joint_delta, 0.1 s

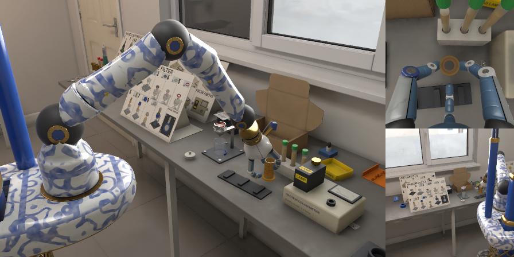R joints 8 50 8 95 33 7 67, 675 19 60, 48 14 -87, -16 -96 -25, 46, tips 0 -27 147, 22 14 147, -35 20 142. Torso joints 536. Base. Camera 96 -842 689, 31 85 -43, 93 -36 -3

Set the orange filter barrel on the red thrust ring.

R483463478511502527512485t500507497i497494497m500500500 B500500500
